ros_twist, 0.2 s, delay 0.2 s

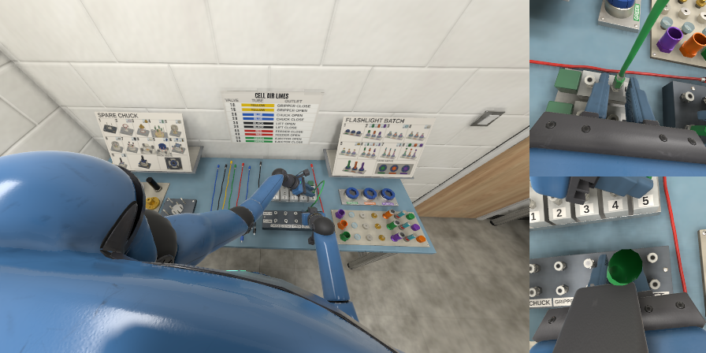R 494 -33 933, 54 24 -81, 41 -91 0, 26. L 623 -26 925, 27 -75 -61, -94 -34 1, 26. Base. Head 22 55. Camera 97 27 1733, 53 21 -82, 37 -93 0

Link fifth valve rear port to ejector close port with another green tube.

right_twist: {linear: {x: -0.065, y: -0.028, z: 0.094}, angular: {x: 0.00, y: 0.00, z: 0.00}}
right_gripper: {position: 0.026}
left_twist: {linear: {x: -0.033, y: 0.091, z: 0.069}, angular: {x: 0.00, y: 0.00, z: 0.00}}
left_gripper: {position: 0.026}
cmd_vel: {linear: {x: 0.000, y: 0.000}, angular: {z: 0.00}}
head: {pan: 0.00, tilt: 0.00}
